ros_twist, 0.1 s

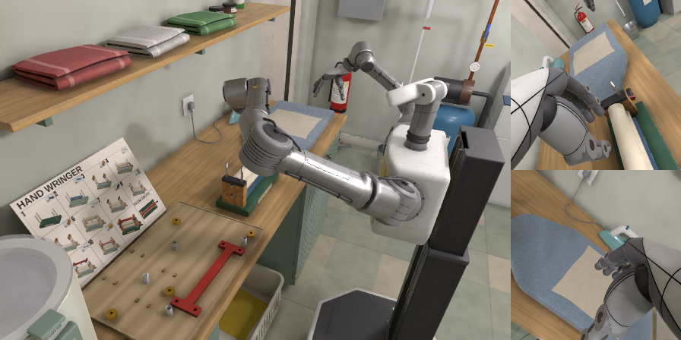R 412 -534 1106, 0 0 -100, 100 0 0, 104, tips 9 -10 133, 25 112 135, 7 113 135, -11 113 131. L 590 -20 1115, 0 -2 -100, -6 100 -2, 35, tips 14 -25 134, 26 -76 136, 7 -76 135, -11 -43 71. Base. Camera 164 1111 1747, 28 -79 -54, -93 -35 3

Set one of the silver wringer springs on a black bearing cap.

right_twist: {linear: {x: 0.000, y: 0.000, z: 0.000}, angular: {x: 0.00, y: 0.00, z: 0.00}}
right_gripper: {position: 0.104}
right_thumb: {thumb_x: 0.000, thumb_y: 0.000, thumb_z: 0.000}
right_index: {index_x: 0.000, index_y: 0.000, index_z: 0.000}
right_middle: {middle_x: 0.000, middle_y: 0.000, middle_z: 0.000}
right_ring: {ring_x: 0.000, ring_y: 0.000, ring_z: 0.000}
left_twist: {linear: {x: 0.060, y: 0.225, z: -0.019}, angular: {x: -0.04, y: -0.05, z: 0.24}}
left_gripper: {position: 0.035}
left_thumb: {thumb_x: 0.000, thumb_y: 0.000, thumb_z: 0.000}
left_index: {index_x: 0.000, index_y: 0.000, index_z: 0.000}
left_middle: {middle_x: 0.000, middle_y: 0.000, middle_z: 0.000}
left_ring: {ring_x: 0.000, ring_y: 0.000, ring_z: 0.000}
cmd_vel: {linear: {x: 0.000, y: 0.000}, angular: {z: 0.00}}
